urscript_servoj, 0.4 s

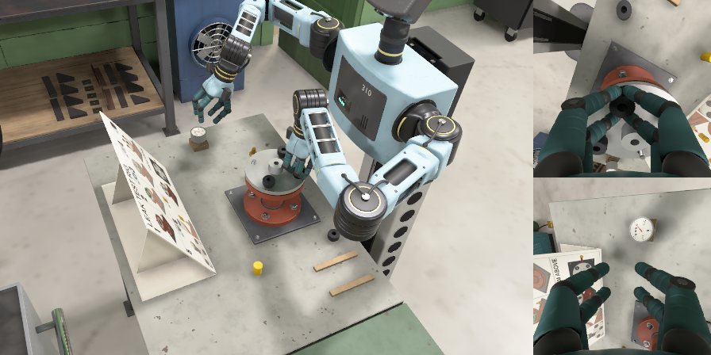R joints 85 82 -85 137 -111 80 54, 419 -285 170, 37 -5 -93, -93 -5 -37, 31, tips 18 -23 131, 19 23 131, -19 24 131, -19 -24 131. L joints 83 25 -82 130 -91 98 132, 281 25 172, 0 0 -100, 89 45 0, 1, tips 19 9 129, 19 -8 129, -19 -8 129, -19 8 130. Torso joints 749. Base. Camera 817 791 1073, -35 -61 -71, -90 44 6
servoj([1.4827, 1.4370, -1.4883, 2.3895, -1.9302, 1.3992, 0.9452]) # right
rq_move(185) # right
set_thumb([0.018, -0.023, 0.131]) # right
set_index([0.019, 0.023, 0.131]) # right
set_middle([-0.019, 0.024, 0.131]) # right
set_ring([-0.019, -0.024, 0.131]) # right
servoj([1.4540, 0.4346, -1.4266, 2.2757, -1.5926, 1.7059, 2.2990]) # left
rq_move(253) # left
set_thumb([0.019, 0.009, 0.129]) # left
set_index([0.019, -0.008, 0.129]) # left
set_middle([-0.019, -0.008, 0.129]) # left
set_ring([-0.019, 0.008, 0.130]) # left
set_torso([0.749])
set_base([0.000, 0.000, 0.0000])

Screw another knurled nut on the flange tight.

servoj([1.4823, 1.4371, -1.4887, 2.3888, -1.9305, 1.3980, 0.9446]) # right
set_thumb([0.019, -0.023, 0.131]) # right
servoj([1.4618, 0.4288, -1.4316, 2.2685, -1.5876, 1.7062, 1.1987]) # left
rq_move(255) # left
set_thumb([0.019, 0.000, 0.126]) # left
set_index([0.019, 0.006, 0.123]) # left
set_middle([-0.019, 0.005, 0.123]) # left
set_ring([-0.019, -0.006, 0.123]) # left
set_base([0.000, 0.000, 0.0002])
